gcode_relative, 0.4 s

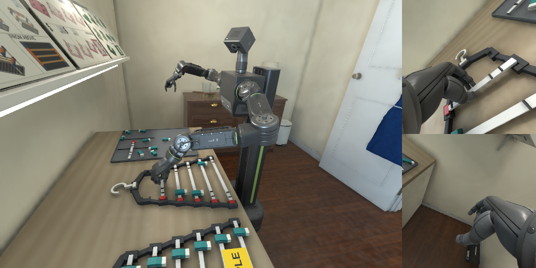R 441 -402 223, 0 0 -100, 96 -26 0, 36, tips 13 6 105, 12 72 106, 5 36 62, -8 34 56, -18 33 50. L 524 431 30, -2 -1 -100, -100 -5 2, 10, tips 13 -26 105, 20 -48 106, 6 -49 105, -8 -34 54, -18 -33 48. Base. Camera 500 1042 523, -19 -89 -42, -98 20 4

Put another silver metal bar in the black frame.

T1 G91 G1 X0.0 Y0.0 Z0.0 A0.0 B0.0 C0.0 S36.0
T2 G91 G1 X0.2 Y-1.0 Z-2.3 A1.3 B0.0 C0.0 S8.0
T2 M100 (thumb) -0.1 3.5 0.2
T2 M100 (index) 0.4 -1.8 0.6
T2 M100 (middle) 0.1 -1.2 0.5
